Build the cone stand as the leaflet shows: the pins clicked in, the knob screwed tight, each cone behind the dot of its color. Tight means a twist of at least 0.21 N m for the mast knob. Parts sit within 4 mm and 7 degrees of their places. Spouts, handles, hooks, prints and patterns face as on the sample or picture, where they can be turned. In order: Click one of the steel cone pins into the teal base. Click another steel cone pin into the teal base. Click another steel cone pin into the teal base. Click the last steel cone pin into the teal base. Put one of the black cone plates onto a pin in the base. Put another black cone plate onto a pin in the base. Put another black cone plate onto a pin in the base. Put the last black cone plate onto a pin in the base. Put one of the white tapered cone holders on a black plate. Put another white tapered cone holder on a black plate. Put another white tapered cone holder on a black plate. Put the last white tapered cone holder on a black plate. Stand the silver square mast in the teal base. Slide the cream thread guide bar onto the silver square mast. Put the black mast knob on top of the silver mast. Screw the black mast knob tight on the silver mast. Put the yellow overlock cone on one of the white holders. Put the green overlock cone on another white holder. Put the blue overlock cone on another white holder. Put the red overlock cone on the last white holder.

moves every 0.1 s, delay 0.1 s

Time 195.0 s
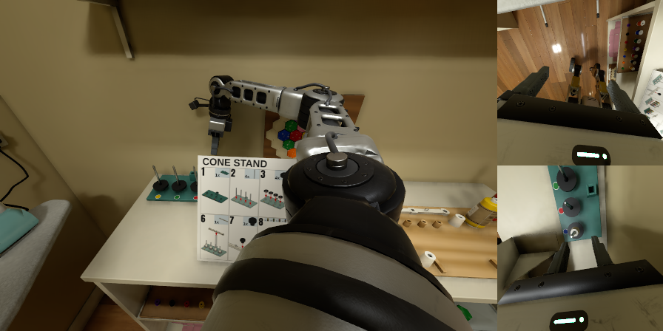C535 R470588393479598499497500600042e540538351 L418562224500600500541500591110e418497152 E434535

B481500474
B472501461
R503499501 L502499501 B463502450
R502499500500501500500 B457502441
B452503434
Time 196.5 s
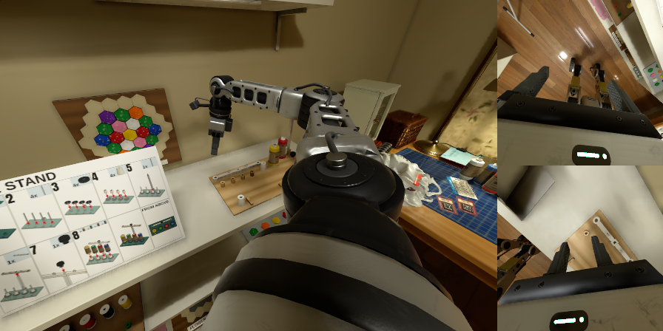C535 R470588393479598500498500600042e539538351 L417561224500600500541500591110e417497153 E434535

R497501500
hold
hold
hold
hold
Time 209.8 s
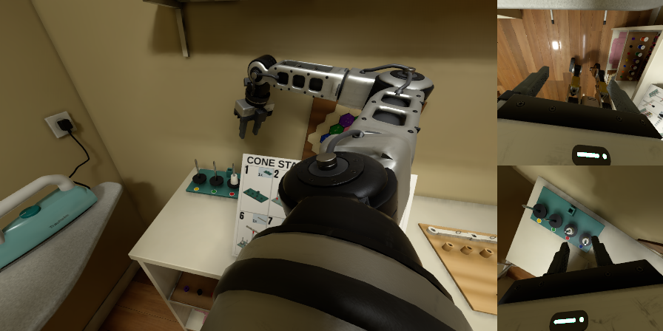C535 R500573394483595527585500553042e568527336 L417561224500600500541500591110e417497152 E434535

hold
hold
B498500497
B493500489
B486500477
R503500499 B478501465
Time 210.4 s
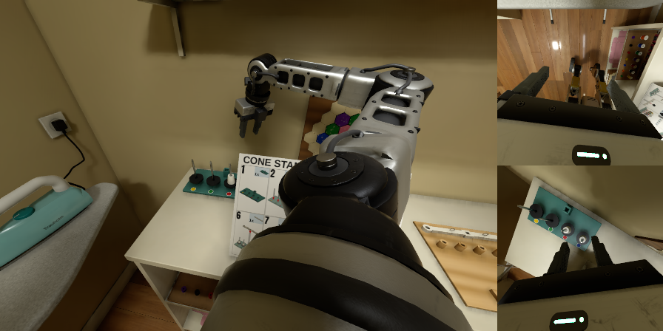C536 R501573394484595527585500553042e568527336 L418562224500600500541500591110e418497152 E434535

B471501454
L501500500 B465502445
R501500500 L501500501 B461502437
B458503431
R501499500 B456503427
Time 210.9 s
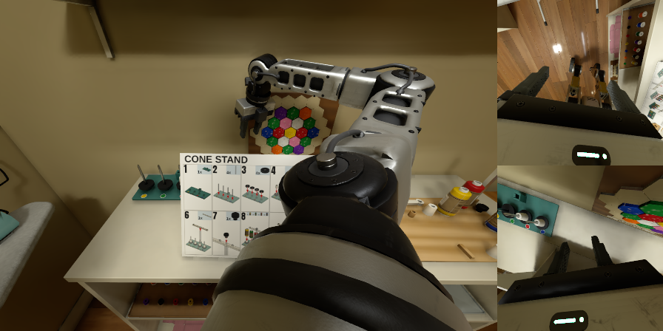C536 R501573394483595527585500553042e568527336 L417562224500600500541500591110e417497153 E434535

B454503426
B454503426
B455503428
B458503432
B462503438
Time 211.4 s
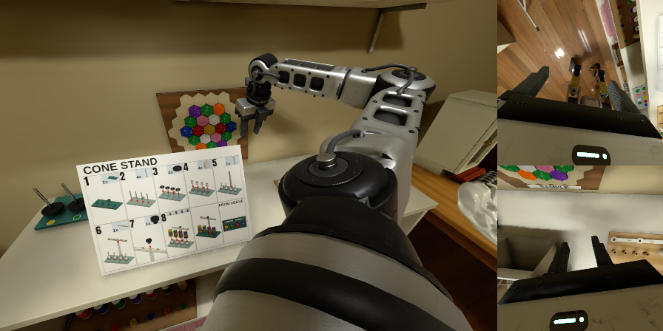C536 R501573394483595527585500553042e568527336 L417561224500600500541500591110e417497153 E434535

B467502445
B473501455
L499500500 B479501466
R498501500 B486500477
B494500489
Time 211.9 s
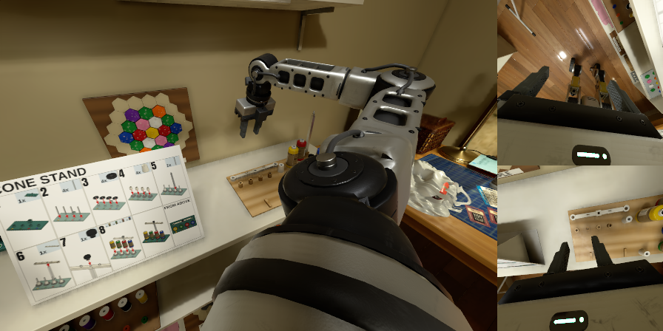C535 R501573394483595527585500553042e566527337 L417561224500600500541500591110e417497152 E434535

R497501500 L499500499
hold
hold
hold
L500500501
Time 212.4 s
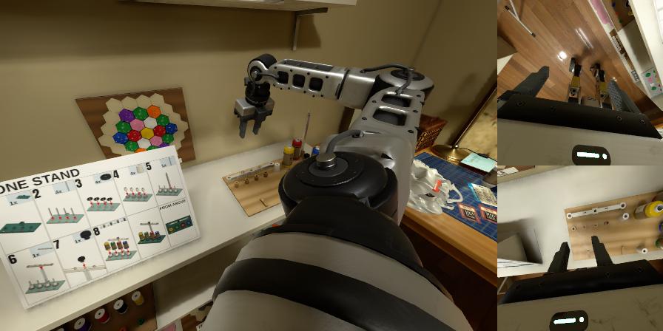C535 R500573394483595527585500553042e568527336 L418561224500600500541500591110e417497152 E434535

hold
hold
hold
R504506504500503500500
R509513509501506500500
R515520514502509501500
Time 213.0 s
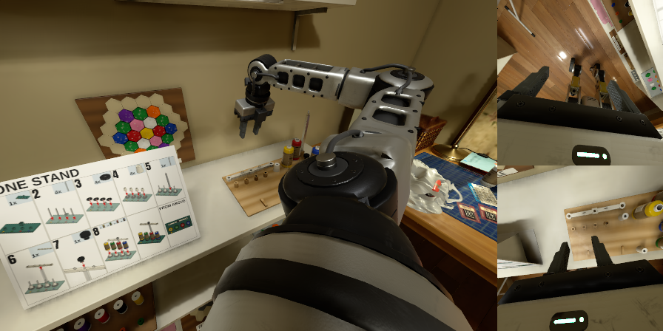C535 R502575395484595527587500550042e568526336 L417561224500600500541500591110e417497152 E434535

R520526519502512501500
R523530522502514501500
R524532522502515501500
R524532522503515501500
R524531522503515500500
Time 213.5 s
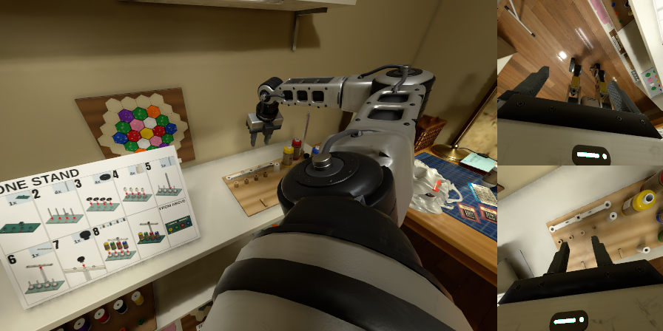C535 R513591406490594534596500527042e568526336 L417561224500600500541500591110e417497152 E434535

R524531522503515500500
R524532522503515500500
R524532522502515500500
R523531522502514500500
R521530519503512500500
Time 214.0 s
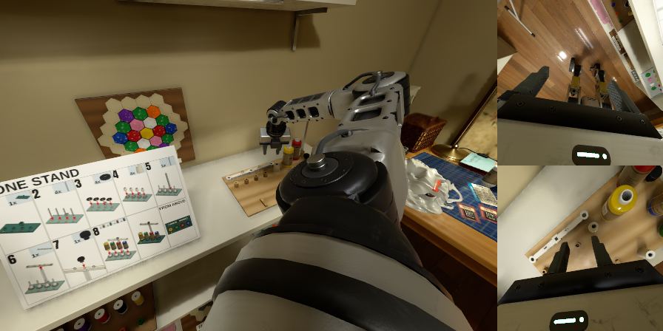C535 R527609418501592540600500498042e561530342 L417561224500600500541500591110e417497152 E434535

R517528515502510500500
R511522510501507500500
R505515505501504500500
R502508502
hold
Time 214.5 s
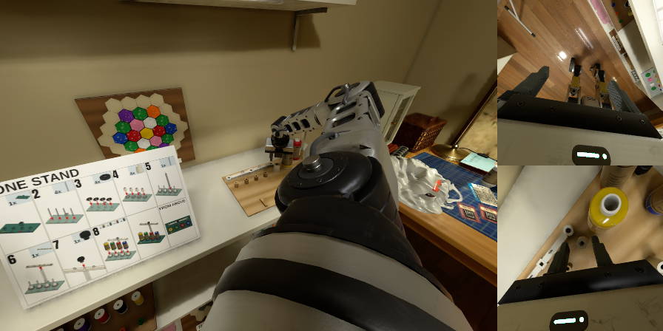C535 R533621425506591542599500484042e555534345 L417561224500600500541500591110e417497152 E434535

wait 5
R499500500
hold
hold
hold
R499506500
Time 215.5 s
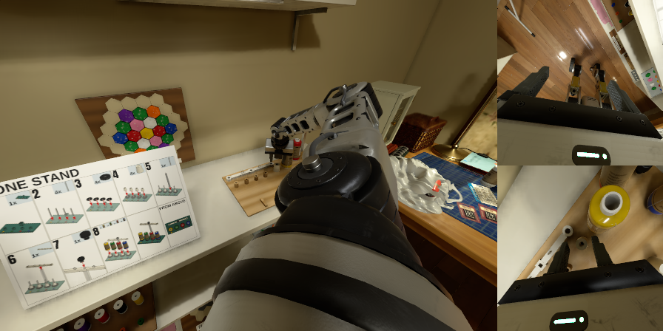C535 R533621425506591542599500484042e555534345 L417561224500600500541500591110e417497152 E434535

R499513500
R500517500
R501517499
R500513500
R500509500
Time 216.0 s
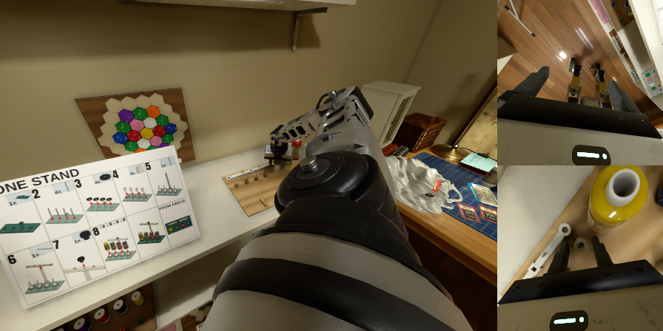C535 R533629425506591542599500484042e551537347 L417561224500600500541500591110e417497152 E434535

hold
hold
R500500500500500500460
R500500500500500500460
R500500500500500500460
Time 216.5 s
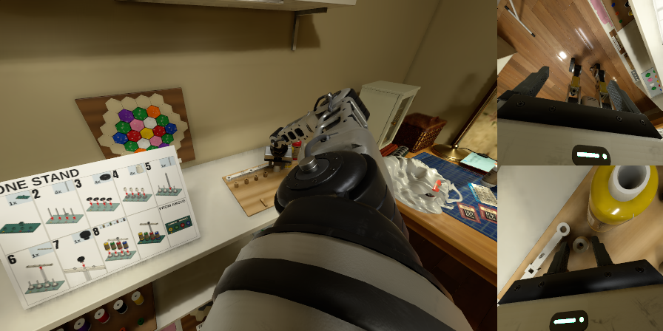C535 R533630425506591542599500484027e551538347 L417561224500600500541500591110e417497152 E434535

R500500500500500500490
R500500500500500500490
R500500500500500500490
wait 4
R500491500
R499481498
R495470494
R490462490e521487489
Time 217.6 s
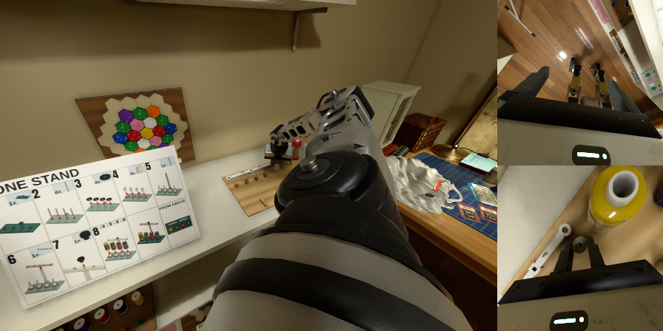C535 R532624424506591542599500484026e555534345 L417561224500600500541500591110e417497152 E434535

R485460484
R481462478
R479464476
R478465475
R477465474
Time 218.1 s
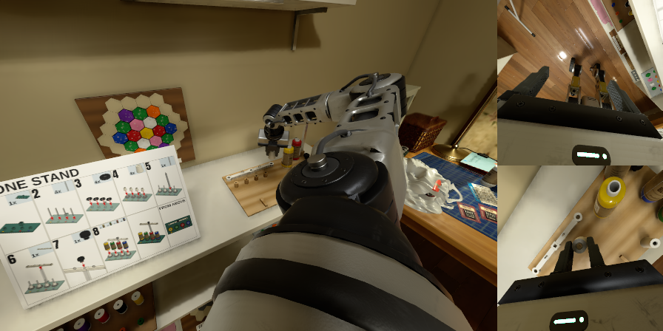C535 R523603413506590542599500484026e565527339 L417561224500600500541500591110e417497152 E434535

R477466474
R479470477e504500497
R482474481e502503499
R487481486
R491488490
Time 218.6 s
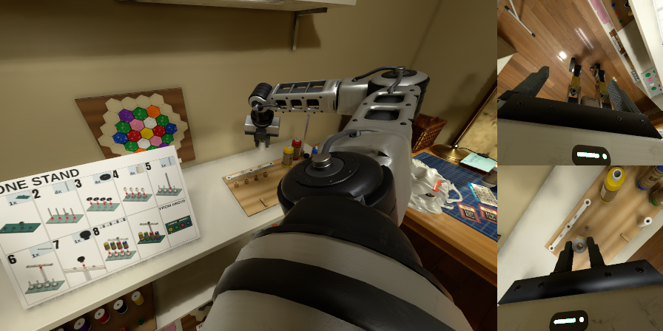C535 R512586401506590542599500484026e567527337 L417561224500600500541500591110e417497152 E434535

R495494495
hold
hold
hold
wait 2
B503500505
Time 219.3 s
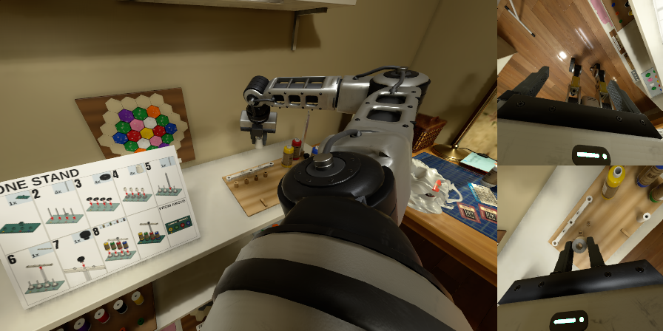C535 R510583399506591542599500484026e567527337 L417561224500600500541500591110e417497152 E434535

B509500515
R499500500500500499500 B515500526
B521501535
R498500500 B526501544
R498500500 L499500499 B531501552
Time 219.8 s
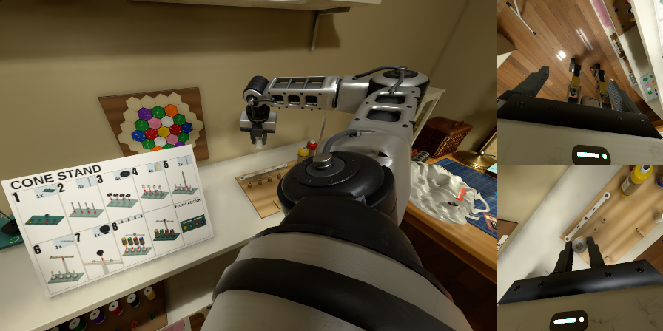C535 R510583399507591542599500484026e563527339 L417561224500600500541500591110e417497151 E434535

B535502559
B538503566
B541503571
L500500499 B543503574
R499500500 B545503577
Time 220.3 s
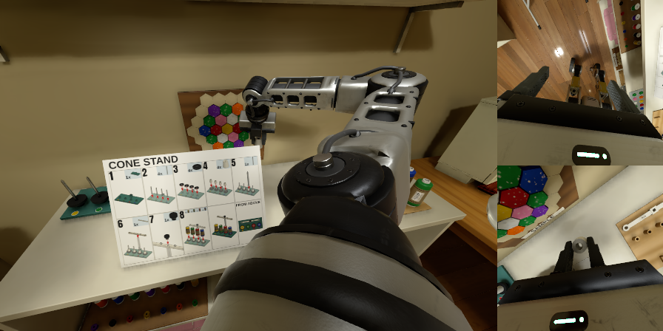C535 R510583399507591542599500484026e561527340 L417561224500600500541500591110e417497150 E434535

B545503578
B545503577
B544503575
B542503572
B539503567
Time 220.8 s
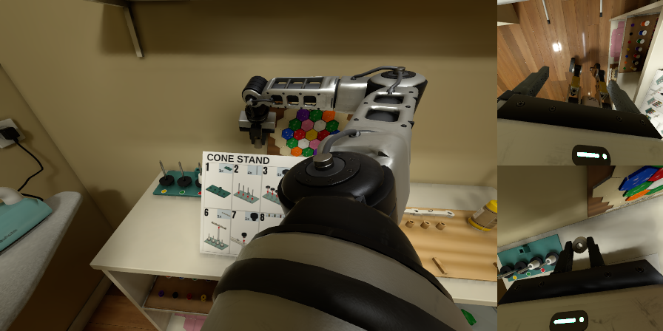C536 R509584399507591542599500484026e566527337 L417561224500600500541500591110e417497152 E434535

B536502561
B532502555
R501500500 B527501547
B522501538
R502500500 L501500500 B516500528
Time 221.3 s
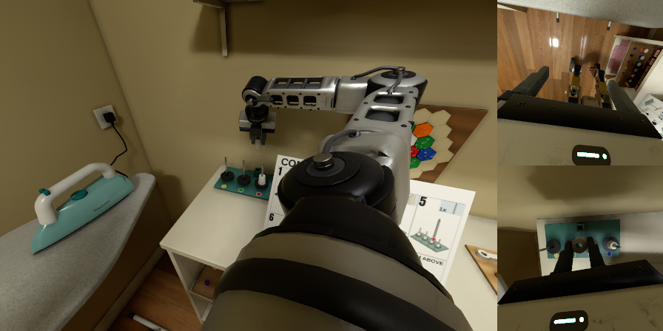C535 R510583399507591542599499484026e564527338 L417561224500600500541500591110e418497151 E434535

R502500500 B510500518
B505500508
R502499499 L501499501
hold
R501500500
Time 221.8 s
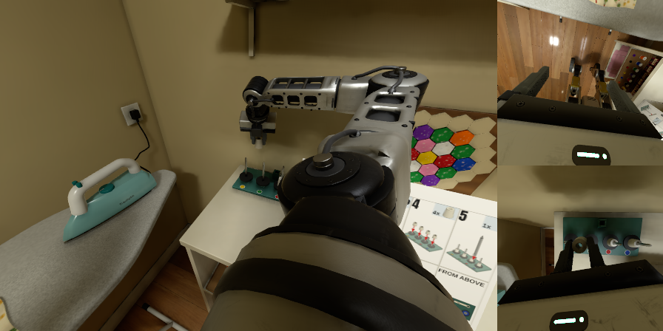C535 R510583399507591542599500484026e567527337 L417561224500600500541500591110e417497152 E434535

hold
hold
R493507502500497500500
R485514505500495500500
R478520508500493500500
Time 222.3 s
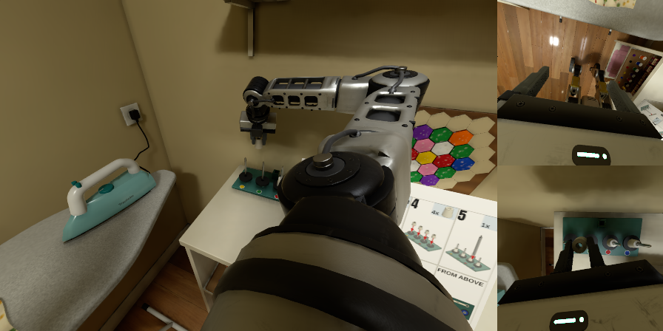C535 R508585399506591542599500487026e565528339 L417561224500600500541500591110e417497153 E434535

R475523509500491500500
R479519507500492500500
R485513505500494500500
R493506502
hold
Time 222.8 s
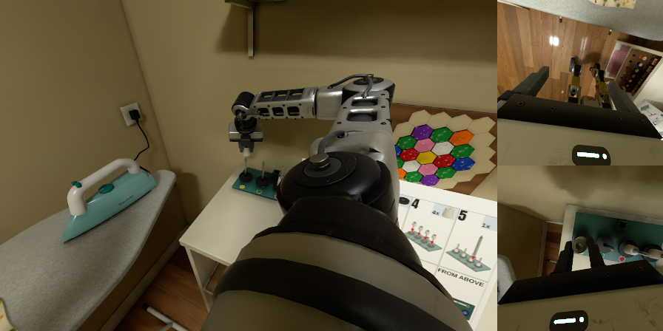C535 R498595403500591542600499500026e558531343 L417561224500600500541500591110e417497152 E434535

R500500500
hold
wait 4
R501500500
hold
hold
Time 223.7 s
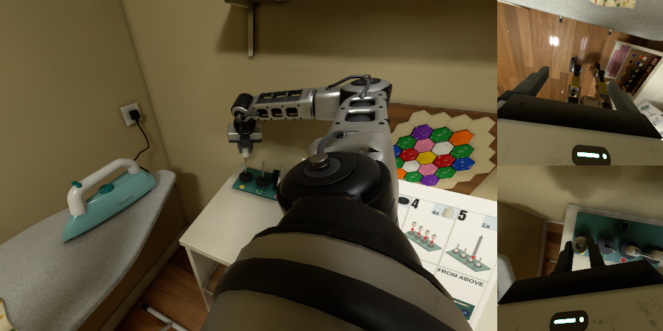C535 R498595403500591542600500500026e558531343 L417561224500600500541500591110e417497152 E434535

hold
R500505500501500501500
R501511499
R500513499
R500513500
R500518500
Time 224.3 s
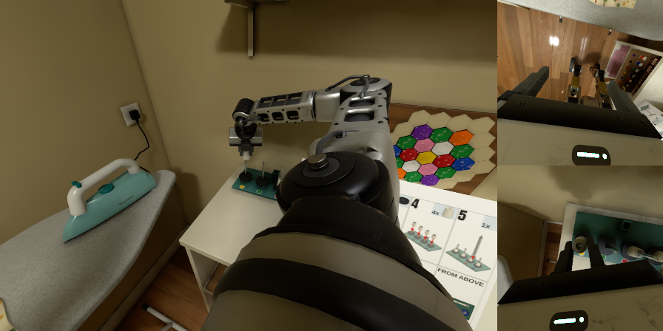C535 R498600403499590543600501500026e558531344 L417561224500600500541500591110e417497152 E434535

R500523500
R500528501
R500532500
R500530500
R500525500
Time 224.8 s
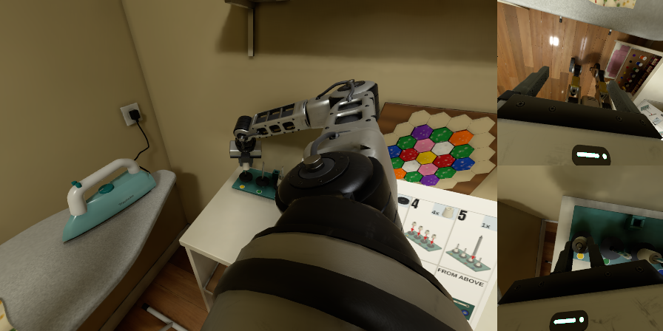C535 R498614403500590543600500500026e554534346 L417561224500600500541500591110e417497152 E434535

R500517500
R500511500
R500505500
hold
hold
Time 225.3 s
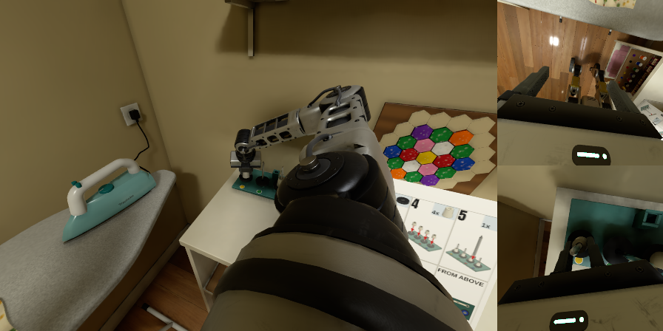C535 R498621403499590543600501500026e552536347 L417561224500600500541500591110e417497152 E434535

R500500500500500500516
hold
hold
hold
R500496500
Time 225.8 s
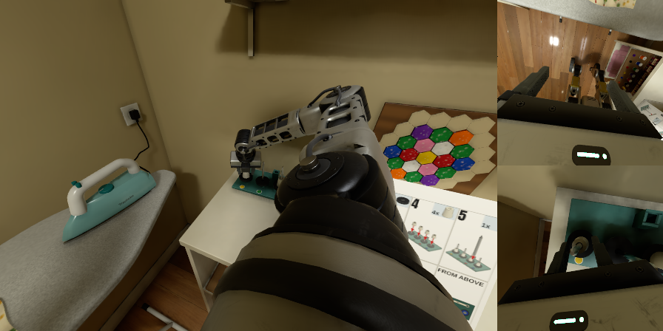C535 R498621403499590543600501500042e552536347 L417561224500600500541500591110e417497152 E434535

R500488500
R500477500
R501467499
R501459498
R503456496
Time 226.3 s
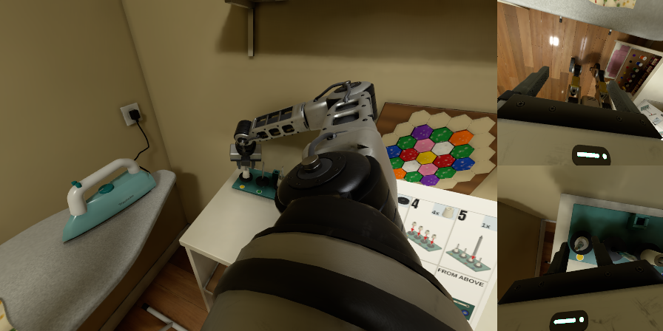C535 R498610403499590543600501500042e556532344 L417561224500600500541500591110e417497152 E434535

R505455494e515494491
R506455491
R508460489
R509466489500499499500
R507474490
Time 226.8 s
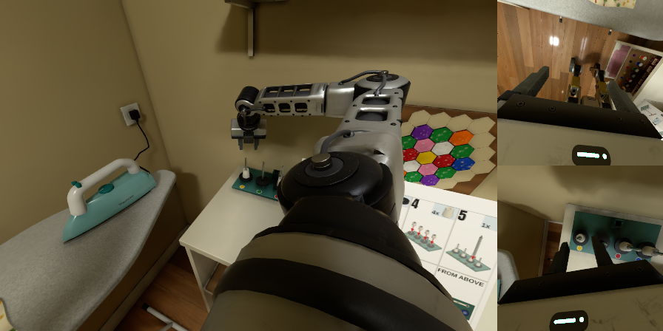C535 R502586398499590543600500500042e565528339 L417561224500600500541500591110e417497153 E434535

R505482493
R503490496
R501496498
hold
hold
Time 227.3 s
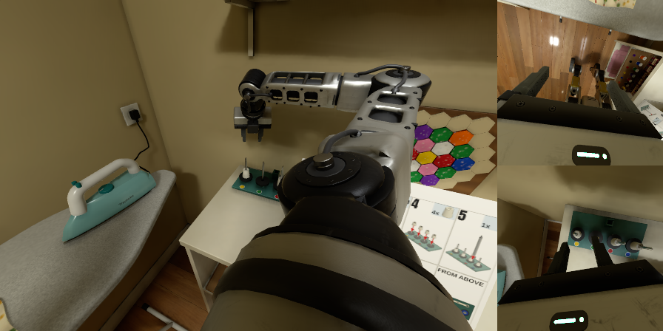C535 R503578395500590543600500501042e567526337 L417561224500600500541500591110e417497152 E434535

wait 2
B499500498
B495500492
B490500483
R502500500 B485500473
R503500500 B480501465
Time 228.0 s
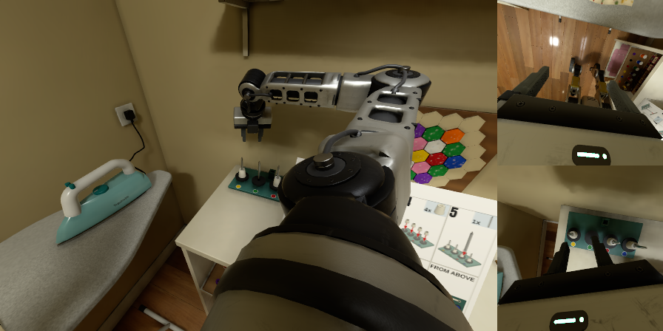C535 R504579395500590543600500501042e567526337 L417561224500600500541500591110e418497152 E434535

B475501457
L501500500 B471501450
R501500500 B468502443
R501500500 B465502437
L500500500 B462502432
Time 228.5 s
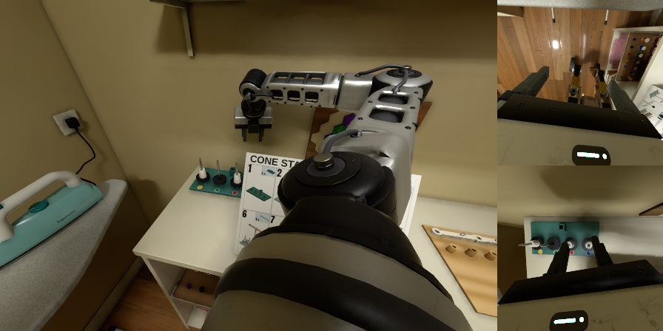C536 R504579395500590543600500501042e572526334 L417561224500600500541500591110e417497154 E434535

B459503428
R501500500 B457503424
B456503422
B456504421
B456504421
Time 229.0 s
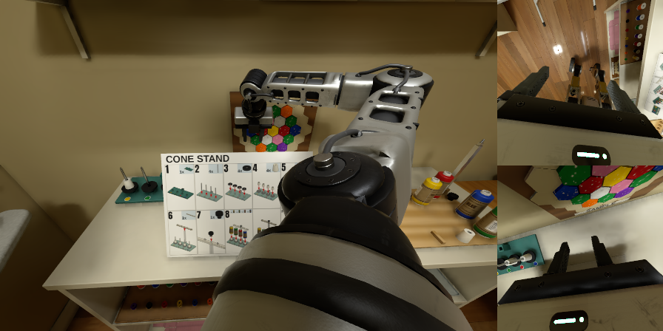C536 R504579395500590543600500501042e573526333 L417561224500600500541500591110e417497154 E434535

B456503422
B457503424
B459503426
B461503430
B464502435
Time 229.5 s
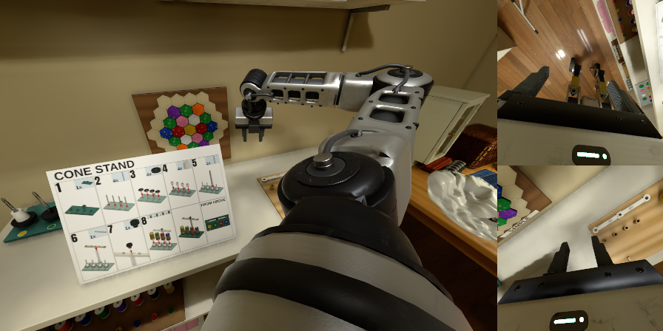C536 R504579395499590543600500501042e572526334 L417561224500600500541500591110e417497154 E434535

B467502441
R499500500 B471501448
B475501455
B479501463
R498500500 B483501471
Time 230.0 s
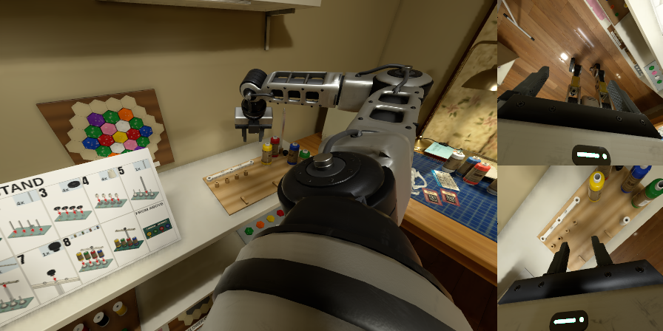C535 R504579395499590543600500501042e567526336 L417561224500600500541500591110e417497153 E434535

L499500499 B488500479
B494500488
R498500500
R498500500
hold
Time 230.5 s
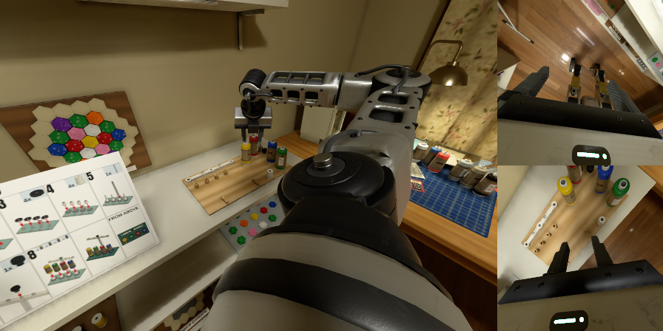C535 R503579395499590543600500501042e567526337 L417561224500600500541500591110e417497153 E434535

hold
R506507504
R512514509
R519523516
R525531520
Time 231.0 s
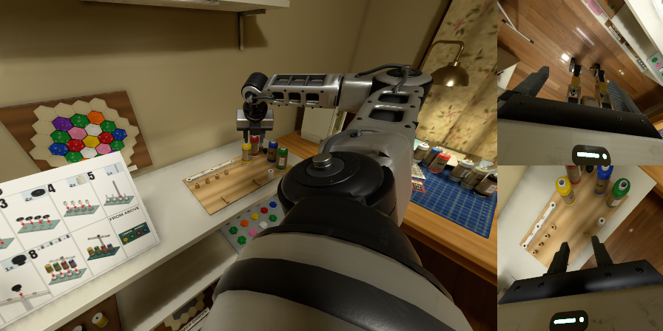C535 R507583398500590543600500501042e568526336 L417561224500600500541500591110e417497153 E434535

R528536522500499500500
R527538521
R524541519
R521543517499500500500
R515542512
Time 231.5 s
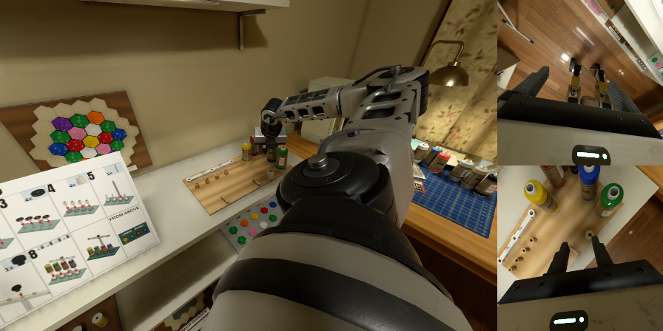C535 R521604410499591542600500502042e566527338 L417561224500600500541500591110e417497153 E434535

R510539507
R505529503
R502519501
R500509500
R500503500
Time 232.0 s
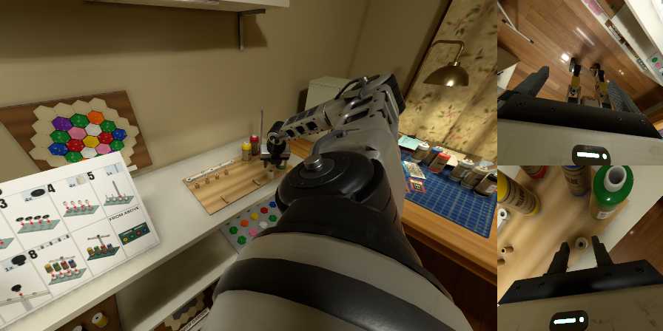C535 R525620412499591542600500502042e561530341 L417561224500600500541500591110e417497152 E434535

R500500500
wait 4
R499500500
hold
hold
hold
R499507500
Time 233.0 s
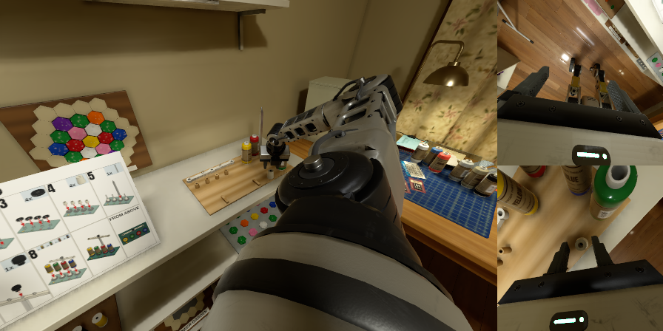C535 R525621413499591542600500502042e561530342 L417561224500600500541500591110e417497153 E434535

R498513499
R498517499
R499516500
R500513499
R501509500
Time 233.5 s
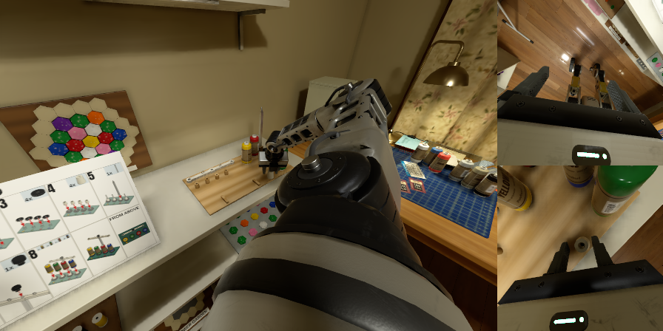C535 R524628412499591542600500502042e558533344 L417561224500600500541500591110e417497153 E434535

hold
hold
hold
R500500500500500500460
R500500500500500500460
R500500500500500500461
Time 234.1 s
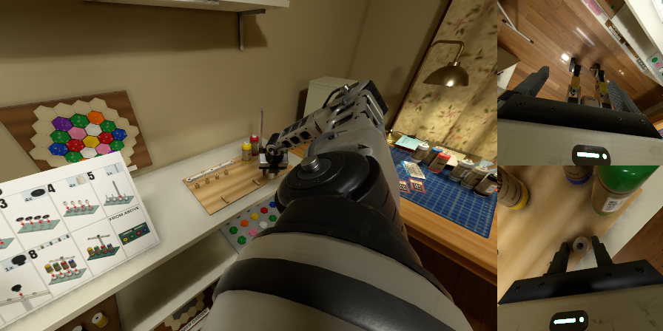C535 R524630412499591542600500502027e557533344 L417561224500600500541500591110e417497153 E434535

hold
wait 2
R500490499
R500479499e513493492
R501465496500502500500e519492488
R502456492500504500500e522486484
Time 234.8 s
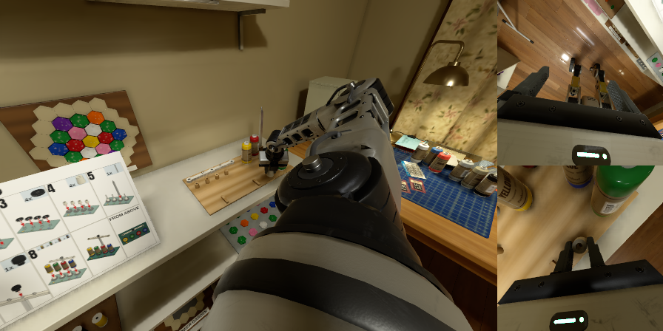C535 R524623412500591542600500501026e562531341 L417561224500600500541500591110e417497153 E434535

R503451487500507500500e522484482
R504451483500509500500e520485482
R505452480500511500500e519486481
R506454478500512500500e517489482
R505459478499512500500
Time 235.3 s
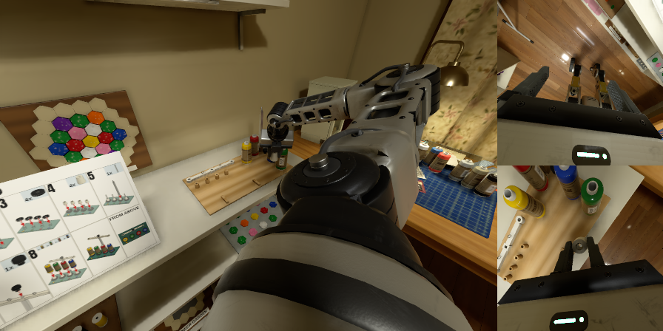C535 R526599404505590542599500487026e571524333 L417561224500600500541500591110e417497153 E434535

R505464479499511500500
R504474484499508500500
R503483490500505500500
R501492496500503500500
hold
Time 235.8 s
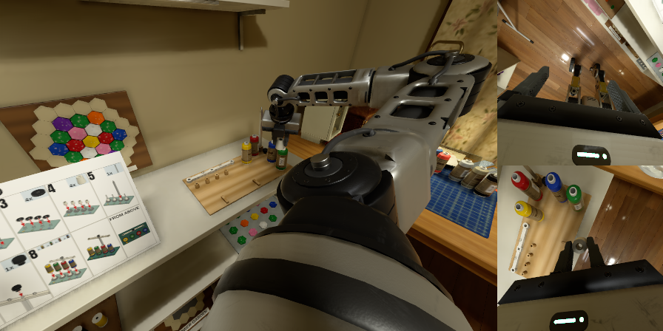C535 R529581394513591540595500470026e576520326 L417561224500600500541500591110e417497153 E434535

hold
hold
hold
B503500505
B507500512
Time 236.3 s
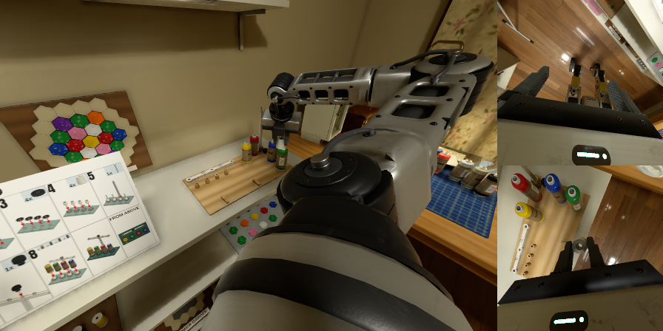C535 R529581394513591540595500470026e576520326 L417561224500600500541500591110e417497153 E434535

B512500521
R498500500 B517501530
R498500500 B521501538
L499500499 B525501545
R499500500 B529501552
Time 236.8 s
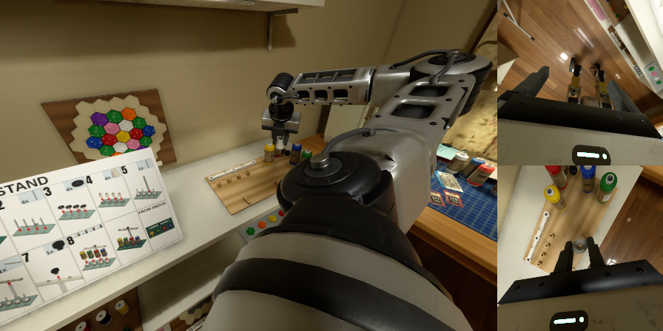C535 R528581394513591540595500470026e576520327 L417561224500600500541500591110e417497152 E434535

B533502558
B536502564
R499500500 B539502569
R499500500 B541503573
B543503576
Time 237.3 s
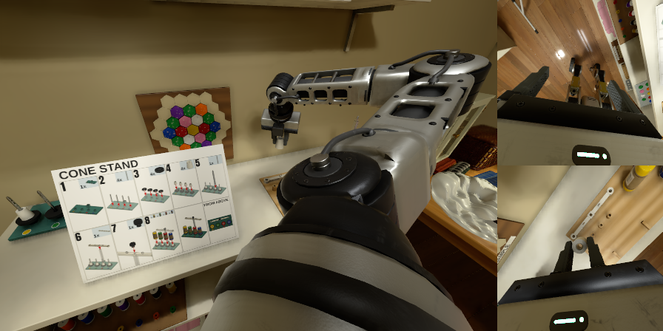C535 R528581394513591540595500470026e581520324 L417561224500600500541500591110e417497154 E434535

B544503578
L500501499 B544503579
B544504580
L500500499 B544504579
B544503578
